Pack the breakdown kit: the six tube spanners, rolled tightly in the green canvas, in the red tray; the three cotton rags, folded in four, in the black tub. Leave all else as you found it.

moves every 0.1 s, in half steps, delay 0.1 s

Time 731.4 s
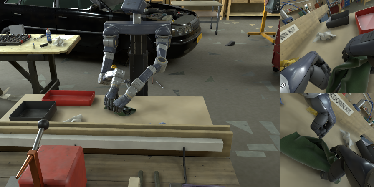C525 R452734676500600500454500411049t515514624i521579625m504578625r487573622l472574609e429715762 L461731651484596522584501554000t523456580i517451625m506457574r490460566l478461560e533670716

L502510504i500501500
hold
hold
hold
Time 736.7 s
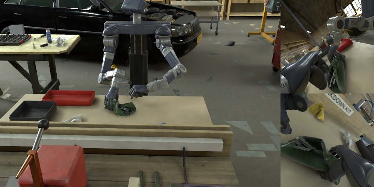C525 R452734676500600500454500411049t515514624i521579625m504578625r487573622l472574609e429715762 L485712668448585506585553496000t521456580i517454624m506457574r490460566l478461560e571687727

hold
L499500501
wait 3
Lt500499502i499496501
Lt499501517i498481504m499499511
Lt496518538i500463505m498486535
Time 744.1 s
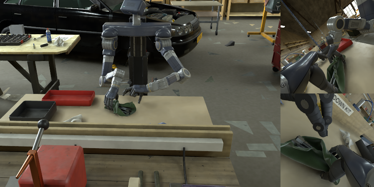C525 R452734676500600500454500411049t515514624i521579625m504578625r487573622l472574609e430720760 L485713668448585506585553496092t515506624i523400625m506397625r490460566l478461560e578695722

L508512515506496500500t500489500i500511500m500512500
L509514517506496500500t500488500i500512500m500512500
L509514519507496498500t500486500i500513500m500512500
L508514518507496498500t500494500i500511500m500512500
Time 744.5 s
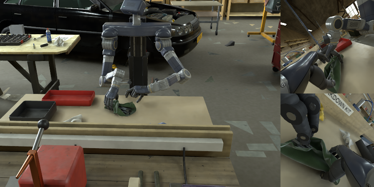C525 R452734676500600500454500411049t515514624i521579625m504578625r487573622l472574609e430720760 L487716672448585509585552501057t515488625i523418625m506414625r490460566l478461560e580698727

L506512517506496500500t500497500i500505500m500511500
L498512514506494497500t500498500i500503500m500505500
L488510510510492495500m500503500
L480508506510492495500i500502500m500502500
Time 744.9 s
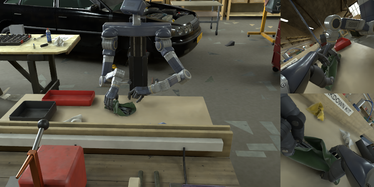C525 R452734676500600500454500411049t515514624i521579625m504578625r487573622l472574609e430720760 L487719675449585511586551507042t515482625i523426625m506425625r490460566l478461560e580700729

L478508504507494495500t500491498i500505499m500506498r500500498l501499498
L476506502507494495500t500499500i501500500m501500500r500500501l501500500
L477504501507492495500i500498500m500499500r500500501e497490486
L479504497508492494500l500500501
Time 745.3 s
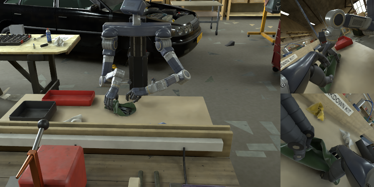C525 R452734676500600500454500411049t515514624i521579625m504578625r487573622l472574609e430720760 L482721675451586514587547515035t515478624i524428625m506428625r490460565l479461559e579699727

L480504492510492495500i500499500
L482502487510490495500
L485500484510490495500
L487500482508490497500
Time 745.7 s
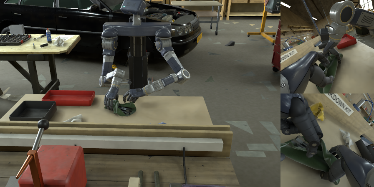C525 R452734676500600500454500411049t515514624i521579625m504578625r487573622l472574609e430720760 L478721673453587517587542524038t515480625i524426625m506427625r490460566l479461560e577696723

L487500482507490495500
L487500482508490494500
L488500483510488493500
L488500486508488491500
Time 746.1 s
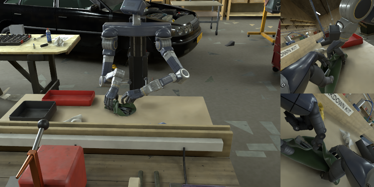C525 R452734676500600500454500411049t515514624i521579625m504578625r487573622l472574609e430720760 L475722669455587520587537534039t515480625i524426625m506427625r490460566l479461560e575694719

L490498488507488490500
L490500488507488490500
L489500485505488491500
L489500485505486491500
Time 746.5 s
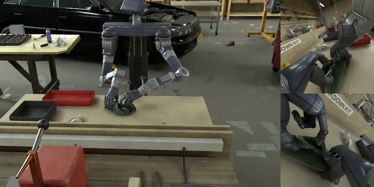C525 R452734676500600500454500411049t515514624i521579625m504578625r487573622l472574609e430720760 L473722665460589521586528544039t515480625i524426625m506427625r490460566l479461560e573690715

L491498486505486491500e493476478
L490500488505488491500e492474479
L491500486505490491500
L493500490503492494500
